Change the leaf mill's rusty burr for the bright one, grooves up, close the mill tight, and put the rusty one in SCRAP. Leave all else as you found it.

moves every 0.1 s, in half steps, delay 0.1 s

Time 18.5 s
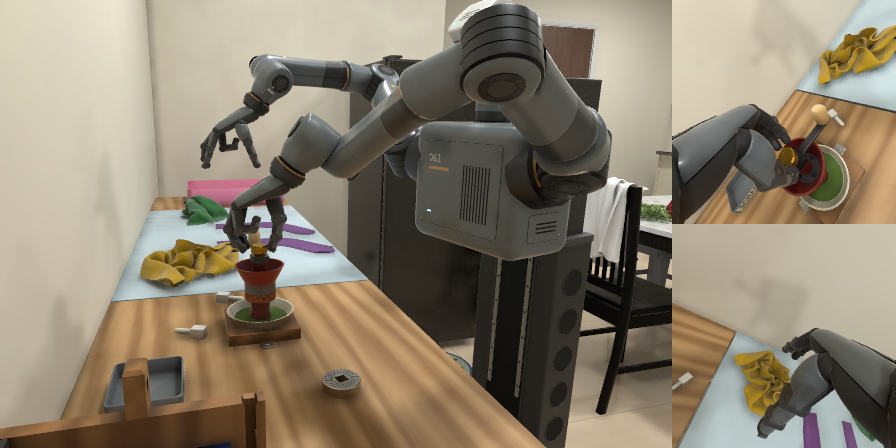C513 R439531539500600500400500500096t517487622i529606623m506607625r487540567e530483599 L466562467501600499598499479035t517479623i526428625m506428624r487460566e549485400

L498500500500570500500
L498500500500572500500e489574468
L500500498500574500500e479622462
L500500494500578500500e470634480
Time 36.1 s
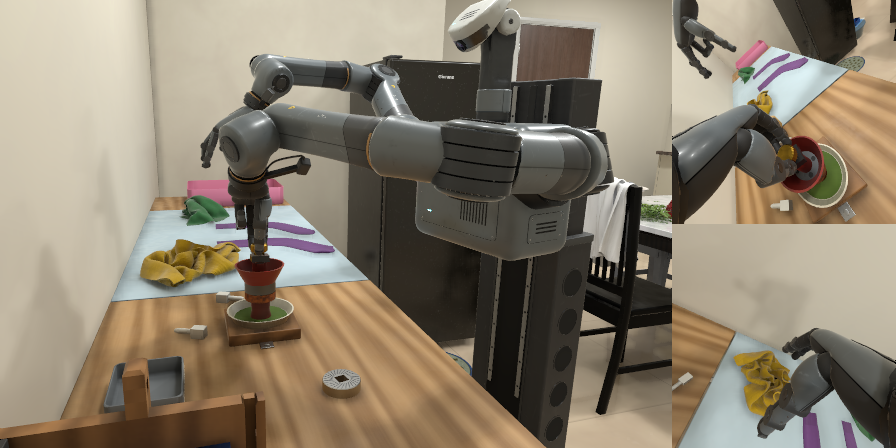C513 R440531539500600500400500500096t517487622i529606623m506607625r487540567e530483599 L466562467501600499530499404020t517471623i525434625m506435624r487460559e543514394

L494494500500414502500t505468487i498519494m500514494r500499499
L494496500500416502500t504469488i498518494r500499499e514468496
L494496498500416502500t504470488m500512495r500499499e500498500
L494496498500412502500i499516494r500499499
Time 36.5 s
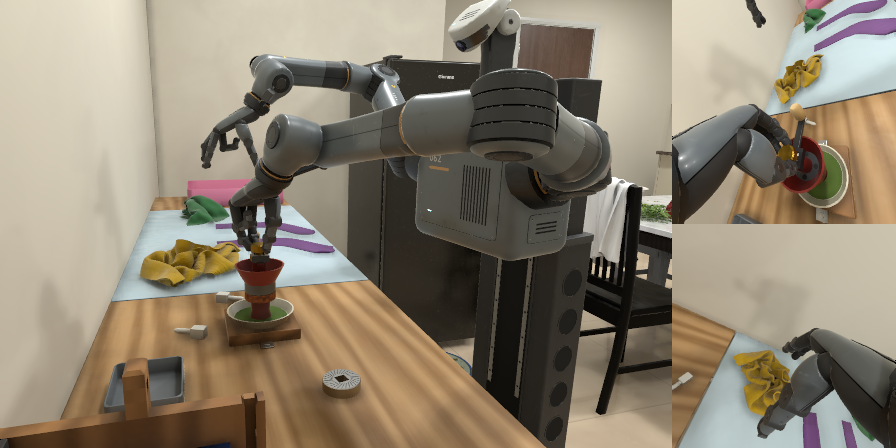C513 R439531540500600500400500500096t517487622i529606623m506607625r487540567e530483599 L467562467501600500582499443020t517472623i525434625m506436624r487458557e550503391

L494496500500400500500t503471489i499516495m500511495
L494496500500388500500t503469488
L494496500498382500500t504467486i499517494m500513494e445480569
L494496500498380500500t505466486
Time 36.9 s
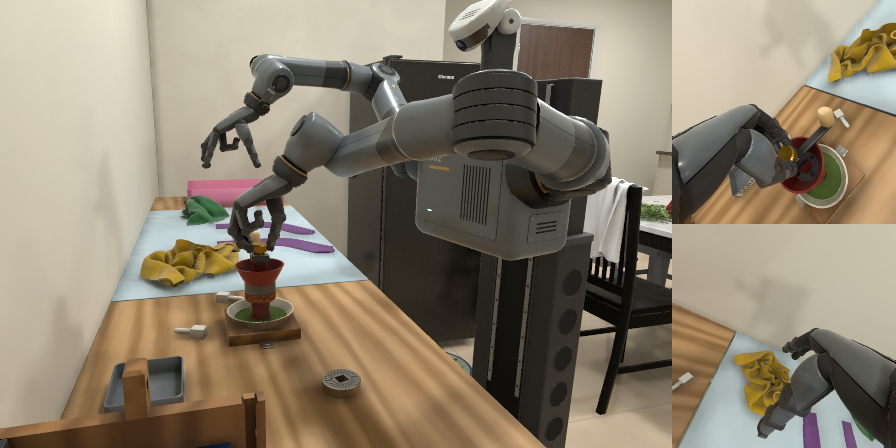C513 R440531539500600500400500500096t517487622i529606623m506607625r487540567e530483599 L466562467501600501599499511020t517473623i525435625m506436624r486457556e544503396

L494496500498380500500t505467486e440492593
L494498500498382500500e448486601
L496500500498382498500e462454617
L498500502496388498500t507465485e480434628
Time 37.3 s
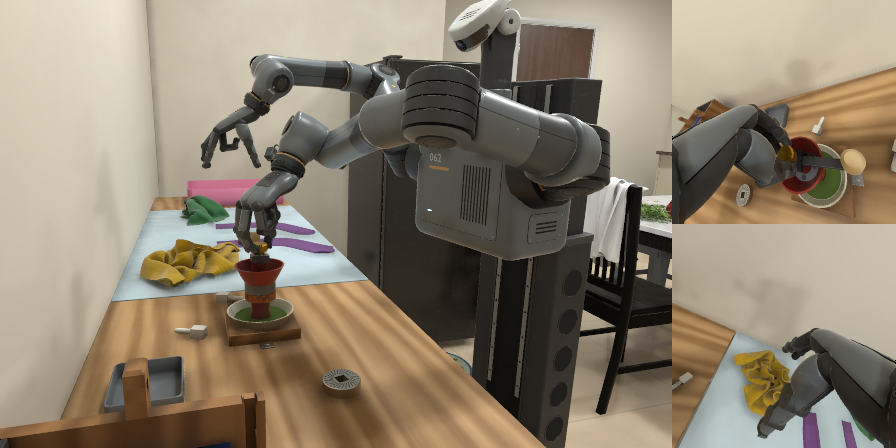C513 R440531539500600500400500500096t517487622i529606623m506607625r487540567e530483599 L466561467500600501555499583020t515473623i525435624m506436624r486457556e533500414

L498498502496406498500t508463484i499517494m500514494e490448614
L498498502498432498500t505473491i499513496m500510496e497474580
L498498500500466500500t501493499i500504499m500504499
L498500500500498500500t499501500i500501500m500501500
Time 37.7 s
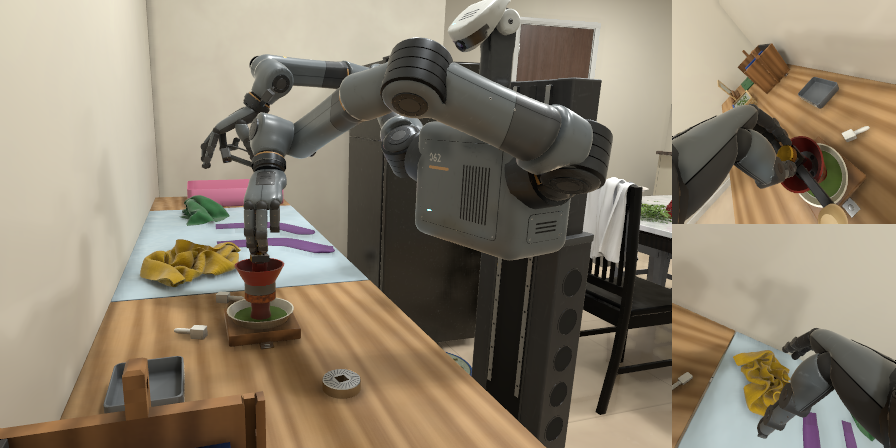C513 R439531540500600500400500500096t517487622i529606623m506607625r487540567e530483599 L466561467500600500491500600020t516472623i525434625m506435624r486457556e530490436

L498500500500530500500t500502500i500499500m500499500
L498498502500556500500t500502500i500499500e517476468
L498498502500586502500t500502500i500498500m500498500
L498498500500608502500t500506500i501495500m500495500r500501502e537466425
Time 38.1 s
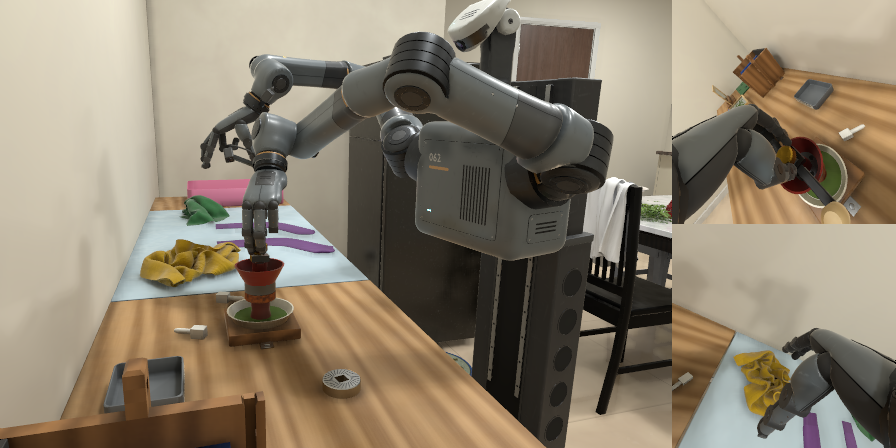C513 R439531539500600500400500500096t517487622i529606623m506607625r487540567e530483599 L465561467500600500508500600025t515475623i525433625m506433625r486457556e531487433

L500498500500616500500t501504500m500494499r500501505
L502498498500616502500m500496500r500502506e548488407
L502500498500616502500t501500500m500499500r500502506
L500498498500616500500r500501505e552514409
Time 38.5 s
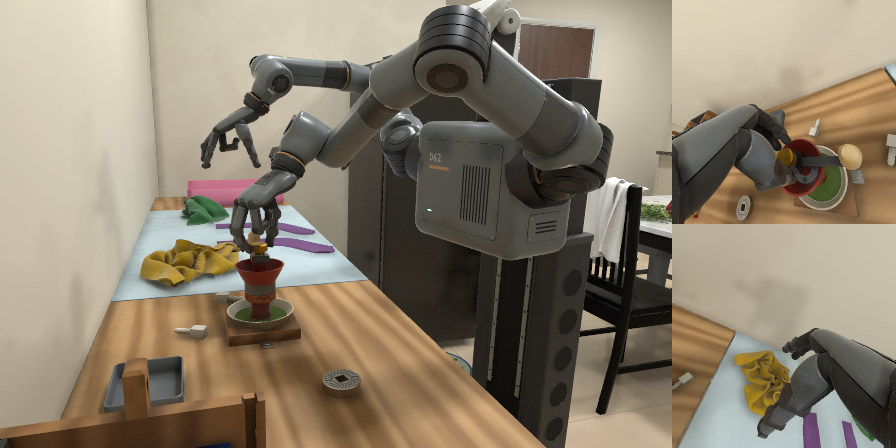C513 R439531539500600500400500500096t517487622i529606623m506607625r487540567e530483599 L465561467500600500578500562035t516479623i526428625m506427624r487459561e540482416

L500500496500612500500t501499500r500500504
L500500496502608500500e539516441
L498500498502594500500e529500468
L496498498502578502500
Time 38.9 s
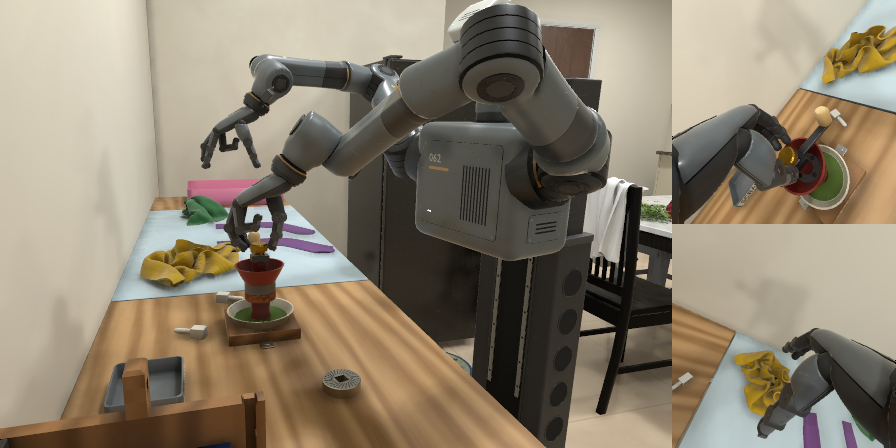C513 R439531539500600500400500500096t517487622i529606623m506607625r487540567e530483599 L466561467501600499600499493034t516479623i526428625m506428624r487460566e549485400

L498498498502572502500
L498498498500572500500e491568468
L498500498500574500500e477614464
L500502496500578500500e470632476
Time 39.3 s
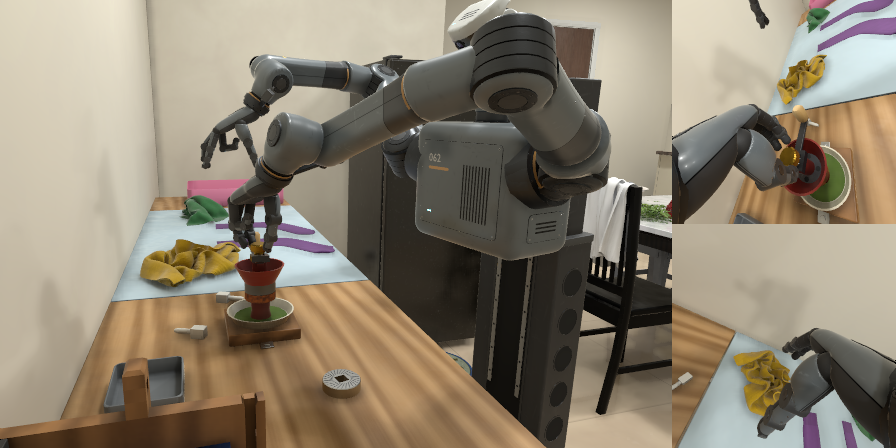C513 R439531540500600500400500500096t517487622i529606623m506607625r487540567e530483599 L466561467500600500574500433034t517479623i526428625m506428624r487460566e550492395

L500502494500590500500e460624505
L500502496500604500500
L502502500500614500500
L502502504500618500500i500501500
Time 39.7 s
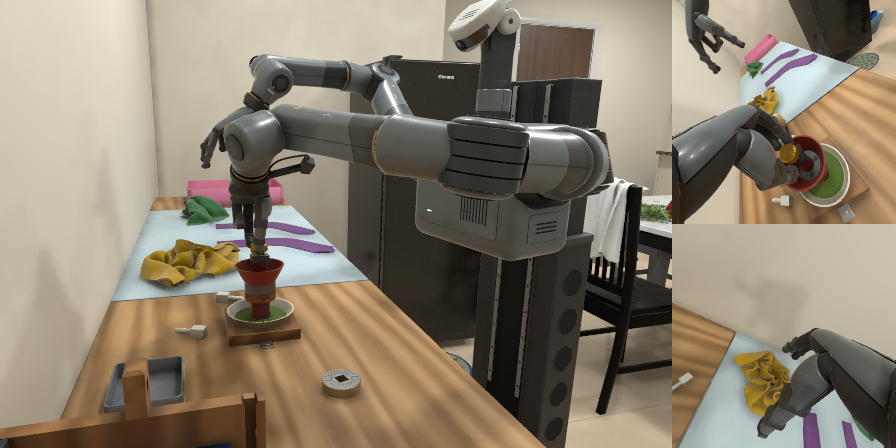C513 R439531539500600500400500500096t517487622i529606623m506607625r487540567e530483599 L466561466500600500518500402034t517478623i526428625m506428624r487460566e542516396

L502502502500604500500t500494500i500505500m500506500
L502502502498582500500t500490500m500510500e455490587
L502500500496550502500t500496500i500505500m500505500
L500498500496516502500t500501500i500501500m500502500
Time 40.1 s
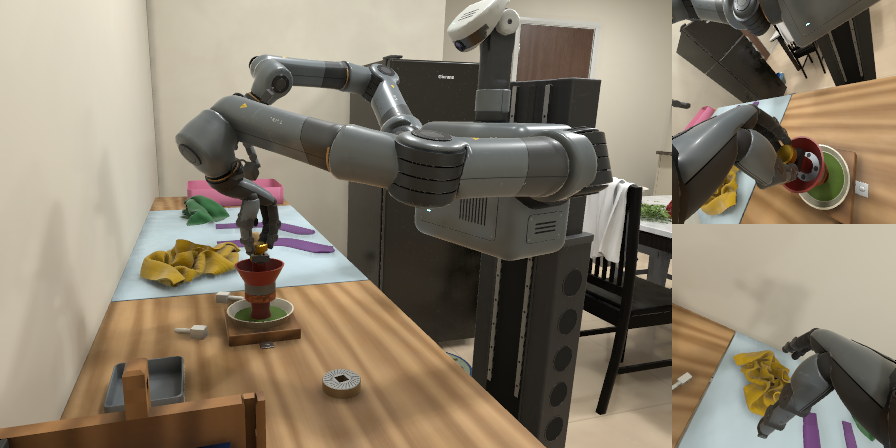C513 R439531540500600500400500500096t517487622i529606623m506607625r487540567e530483599 L466561467500600502446502416025t517474624i525431625m506433625r487460566e529519414

L500498498498484500500t502480494i499511497m500509496r500500499
L500498496498458500500t505461483i498520493m500518492r500500497
L498498496498428500500t506457478i498523491m500520490
L498496498498402500500t508455475i498525490m500522488r500500497e558488409
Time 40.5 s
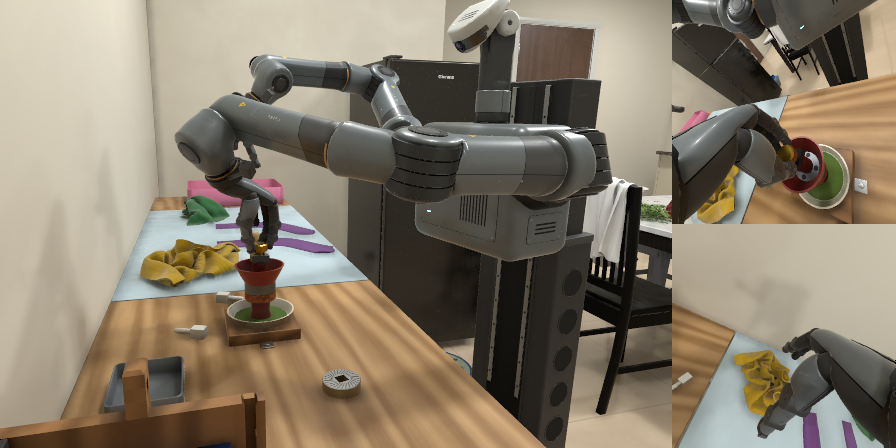C513 R439531540500600500400500500096t517487622i529606623m506607625r487540567e530483599 L466561467500600500451500413020t516471623i525433625m506435624r487460565e530519412

L498496498500388500500t508455474i498527489m500523488r500500497
L498496500500384500500r500500497
L496494500500392502500t507458477i498525490m500521489r500500497e561434445
L496494500500404502500t507461480i498523491m500519490r500500497
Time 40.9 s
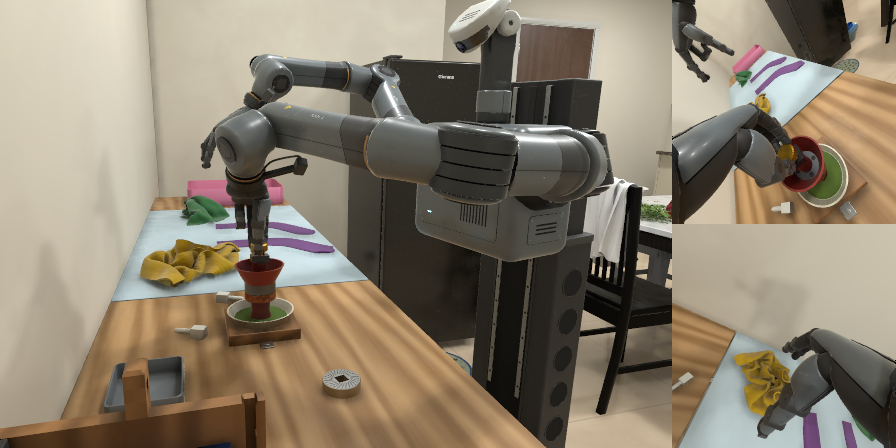C513 R440531539500600500400500500096t517487622i529606623m506607625r487540567e530483599 L466561467501600499526499403019t516470623i525433625m506436624r487460561e543515395

L494494500500412502500t506465484i498521493m500517492
L494494500500416502500t505468486i498519494m500515493r500499498
L494494502500416502500t505470487i499517494m500513494e508446512
L494496502500414502500t504471488i499516495m500512495r500499499
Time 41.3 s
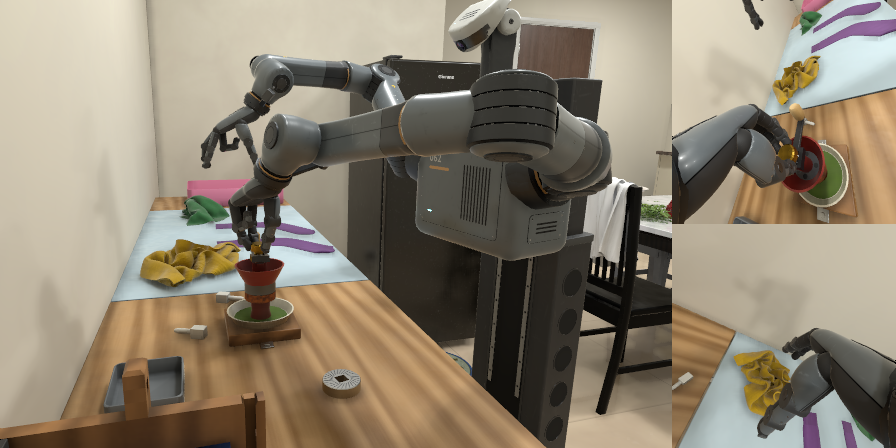C513 R440531539500600500400500500096t517487622i529606623m506607625r487540567e530483599 L467561467501600500580499440019t516471623i525433625m506436624r487459558e550502391

L494496502500402502500r500499499
L494496502500390500500t505467486i499517494m500514494r500499499e461480549
L492496502500384500500t506465484i499518493r500499499
L492496502498382500500t506464483m500515493
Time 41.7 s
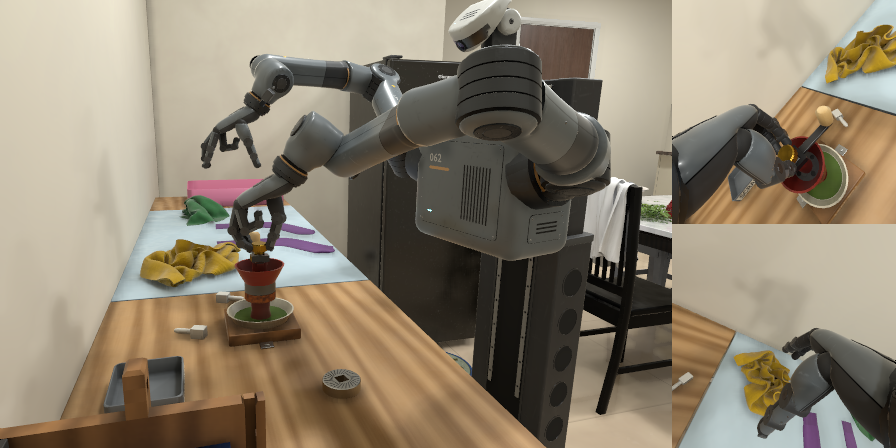C513 R440531539500600500400500500096t517487622i529606623m506607625r487540567e530483599 L467561467501600501600499507020t516472623i525434624m506437624r487458557e546496397

L494496502498380500500t507462483e442488593
L494496500498380500500t508460481i498518493m500516492
L496498500498382500500t508459480i498519493e452506597
L496500502496384498500e466486611
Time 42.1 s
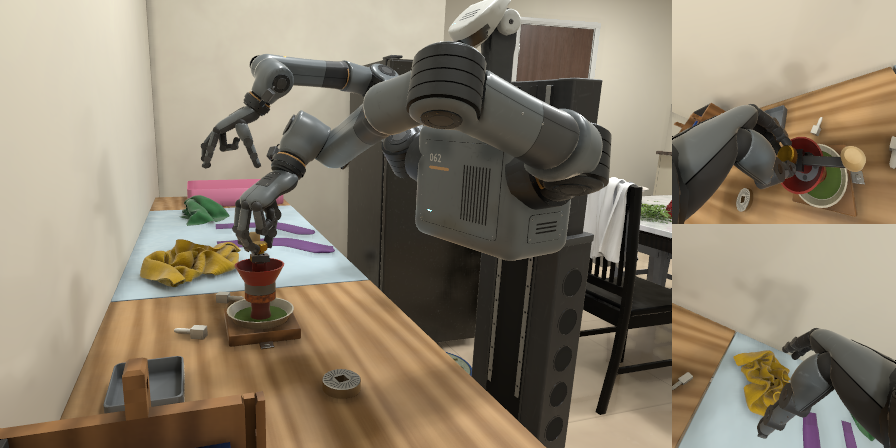C513 R440531539500600500400500500096t517487622i529606623m506607625r487540567e530483599 L466561467500600501559499581020t515472623i525435624m506437623r486457556e534494415

L496500502496404498500e484466608
L498498502498428500500t509460481e495472584
L498498500500458500500
hold
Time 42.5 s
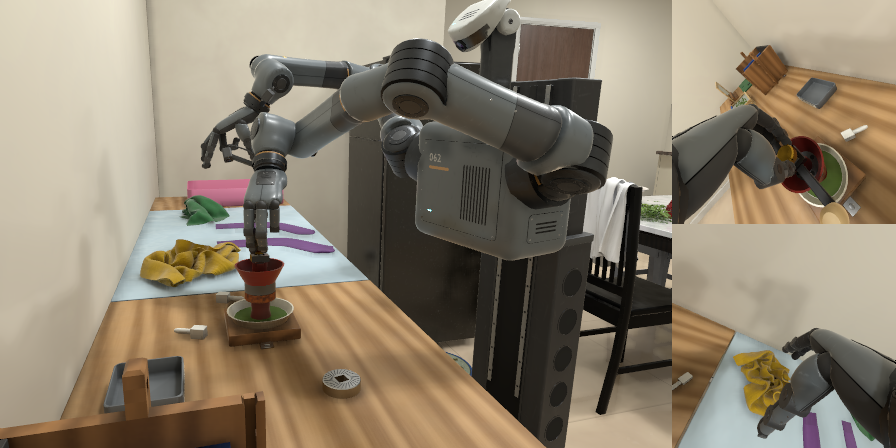C513 R439531540500600500400500500096t517487622i529606623m506607625r487540567e530483599 L466561467500600500492500600019t515471623i525434624m506436624r486457556e530490435

hold
hold
hold
L496496500
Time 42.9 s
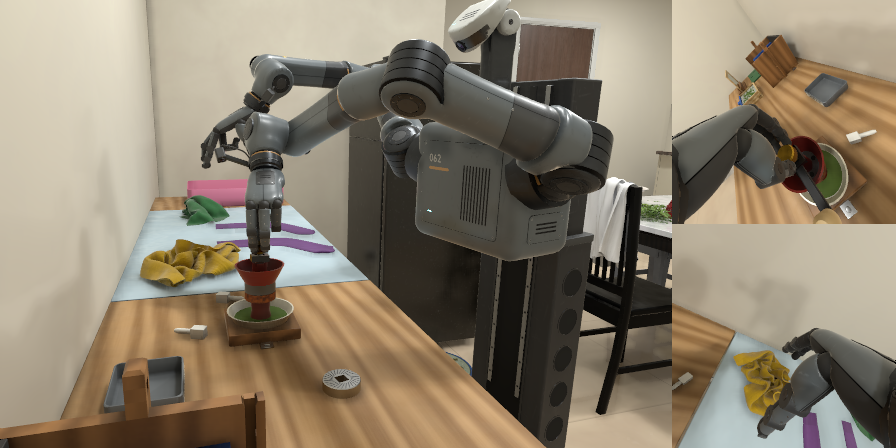C513 R439531539500600500400500500096t517487622i529606623m506607625r487540567e530483599 L466561467500600500485500599019t516471623i525434624m506436624r486457556e529490437

L496492500
L498488500e504486508
L498486500e506482510
Le504488508
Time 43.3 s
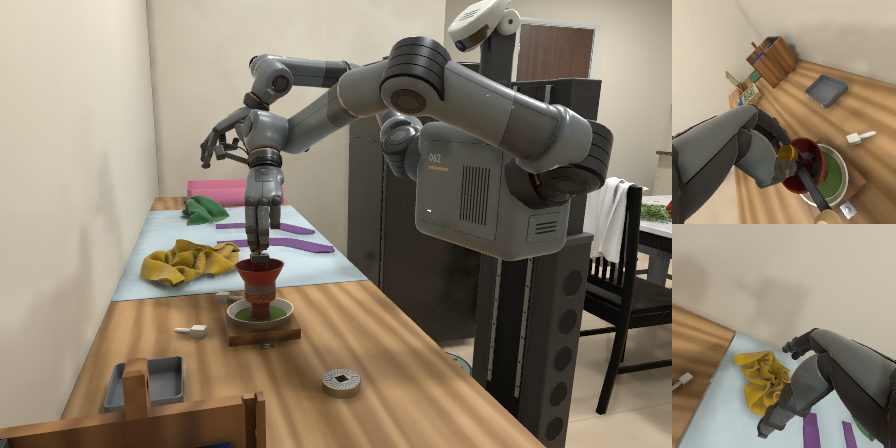C513 R439531539500600500400500500096t517487622i529606623m506607625r487540567e530483599 L465559467500600500485500599019t517471623i525433624m506436624r486457556e530489437

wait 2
L500498498
hold
L500498500
L500490500
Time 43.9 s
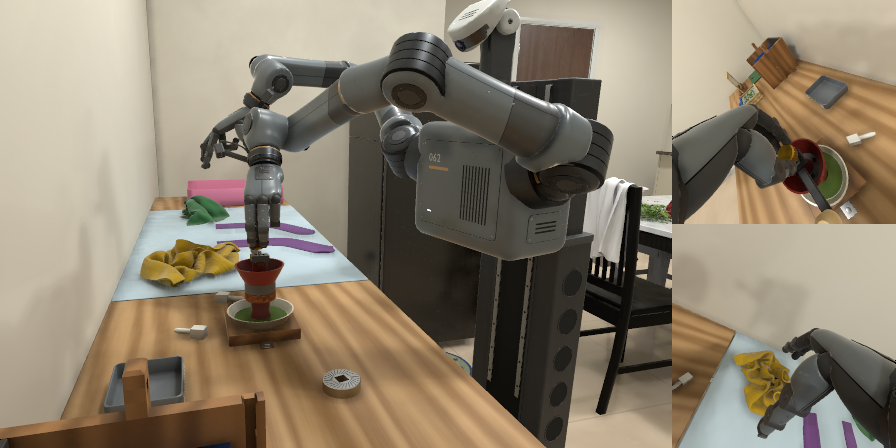C513 R439531539500600500400500500096t517487622i529606623m506607625r487540567e530483599 L465558467500600500485500599019t517471623i525433624m506436624r486457556e530488438

L500472500
R504500492500498500500 L500458492500508500500e516466504
R510504476500492500500 L500458478500524500500t507462482i498522492m500516493e528452486
R517506454500486500500 L501468460500544502500e535454455
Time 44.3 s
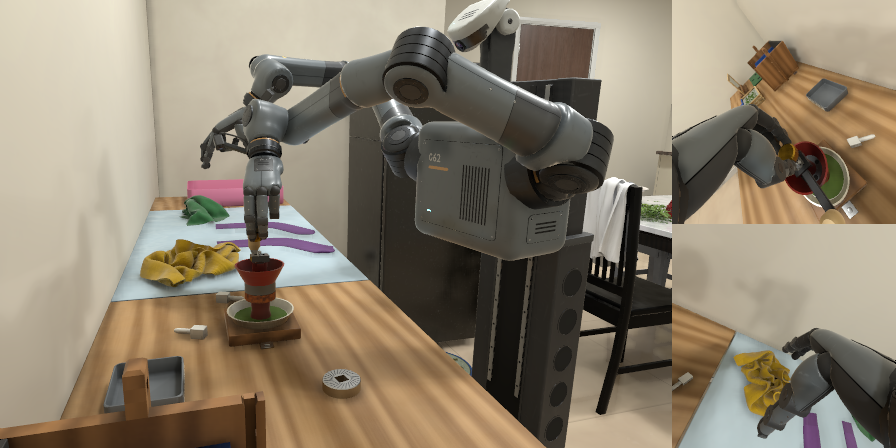C513 R439531539500600500400500499096t517487622i529606623m506607625r487540567e530483599 L465554466500600500487500599019t517470623i525433624m506437623r486457556e532484438

R523510432500482500500 L499486442500562502500
R529514414500478500500 L499500430500570500500e542484399
R532516407500476500500 L499504428500574500500t506463482m500514493
R534516405500474500500 L499506430500574502500
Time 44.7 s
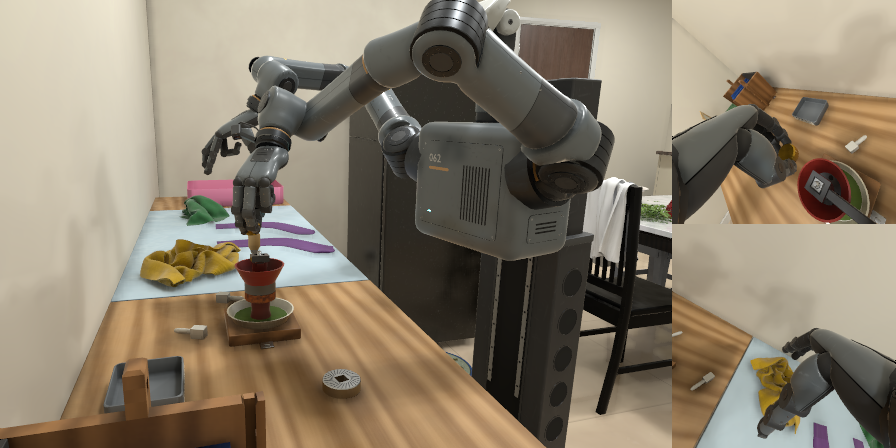C513 R444533526500600500401500486096t517487622i529606623m506607625r487540567e524485599 L465550455500600500528500596019t517471623i525433624m506437623r486457556e540477424

R534516407498472500500 L499504432500574502500
R534516407498472500500 L499506432498574500500e568512407
R534516405500474500500 L499508432498574500500e569518417
R534516403500474500500 L497514438500574500500e565526425
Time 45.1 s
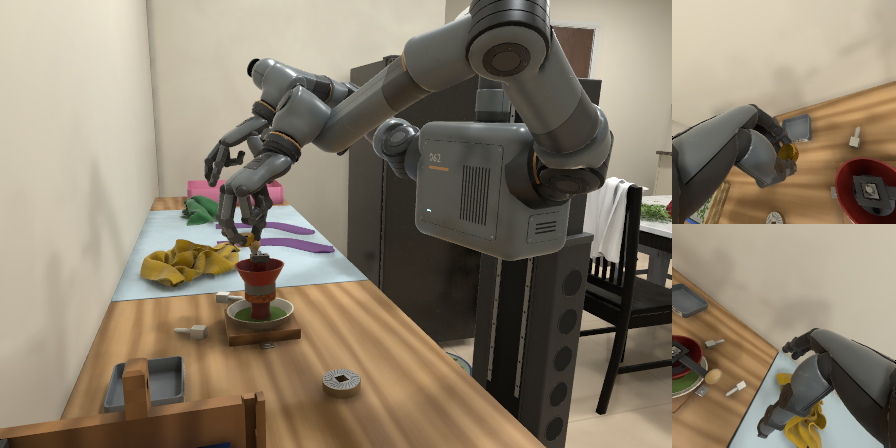C513 R452537506500600500406500467096t517487622i529606623m506607625r487540567e507497597 L465551441500600500575500566019t517471623i525433624m506437623r486457556e553478402

R536516403500472500500 L497522444500574500500e557532435
R536516403500472500500 L501542454500558502500e539536453
R536518405500474500500 L501570466500530502500e510540470
R533522413500474500500 L500594478e488546482
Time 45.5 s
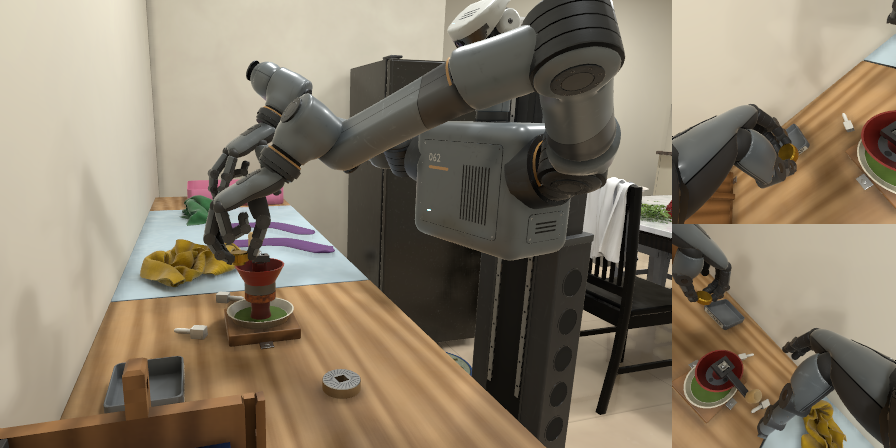C513 R459540485500600500414500449096t517487622i529606623m506607625r487540567e486514585 L465557429500600500598500521019t517471623i525433624m506437623r486457556e565485389

R527530426500478500500 L498604490e476550488
R521542444498484500500 L498604498
R512552470498492500500 L500598502
R506558492 L502586502
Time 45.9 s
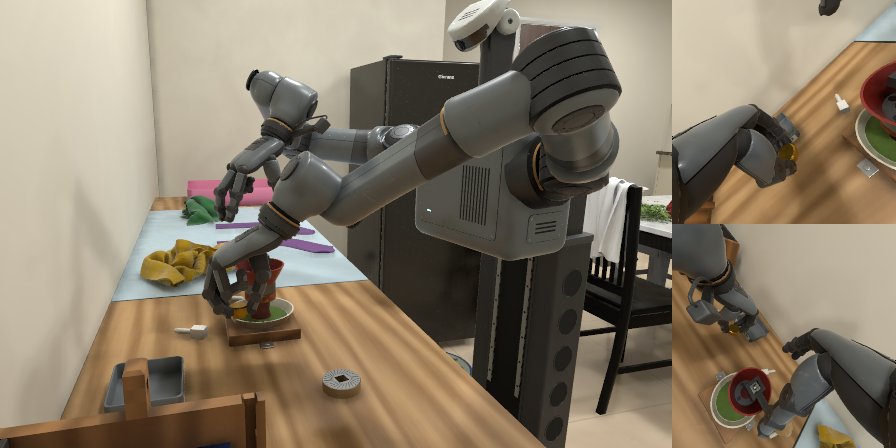C513 R465546469500600500423500436096t517487622i529606623m506607625r487540567e477521571 L465578426500600500599500517019t517470623i525433624m506437623r486457556e561495386

R502550500 L502566502
R500534502 L500548502e488528500
R500516502 L500534500
L500526500
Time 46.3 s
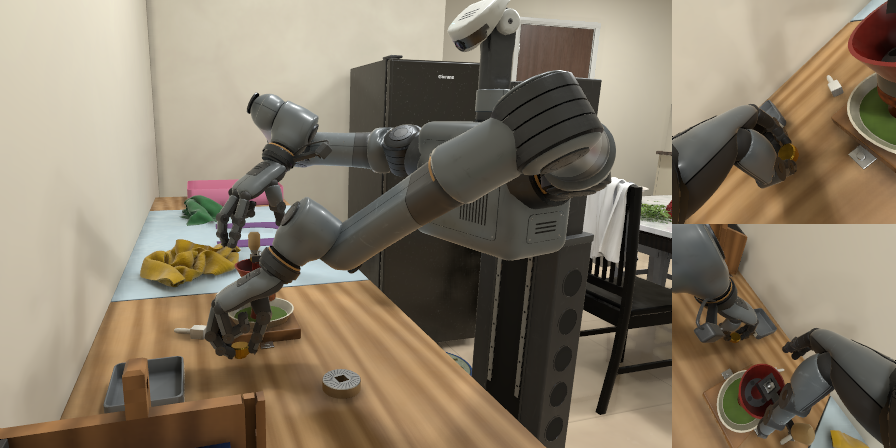C513 R465557468500600500424500435096t517487622i529606623m506607625r487540567e477525572 L465593426500600500599500517019t517470623i525433624m506437623r486457556e557505385

L500522500
L502518500
hold
hold
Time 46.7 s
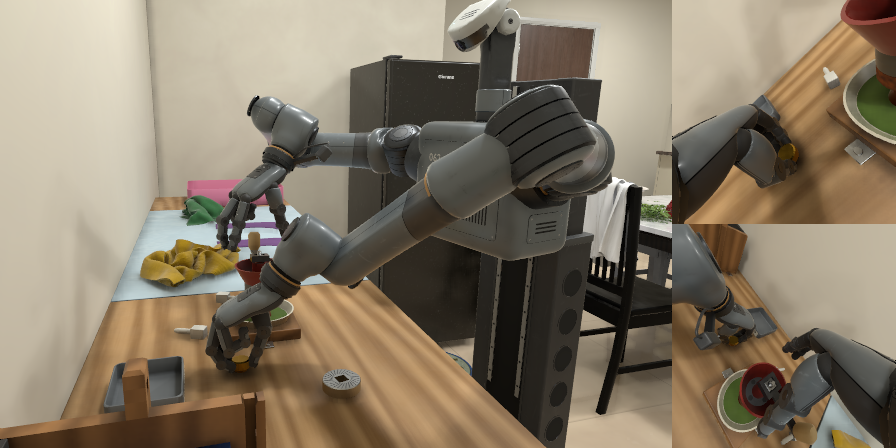C513 R465557468500600500424500435096t517487622i529606623m506607625r487540567e477525572 L465598426500600500599500517019t517470623i525433624m506437623r486457556e556509385

hold
R500500500 L500500500
L500502500t505464483m500514494
L500506500
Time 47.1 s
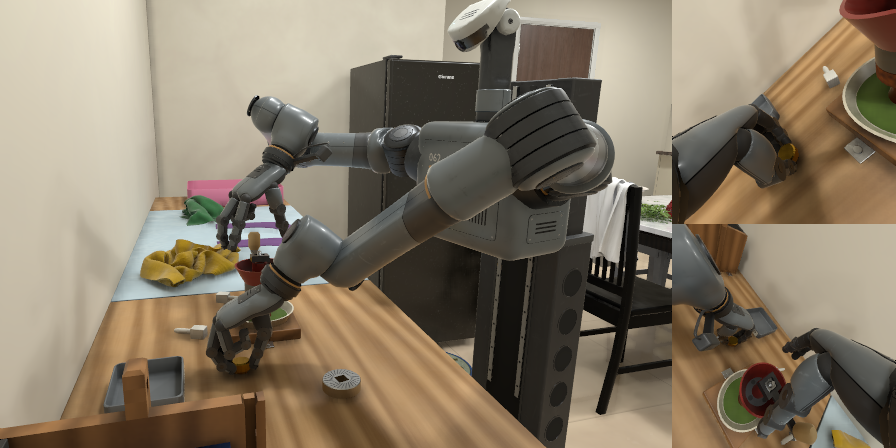C513 R465557468500600500424500435096t517487622i529606623m506607625r487540567e477525572 L465599426500600500599500517019t517471623i525433624m506437623r486457556e556509385

L500510500
L500498500
L500498500
hold
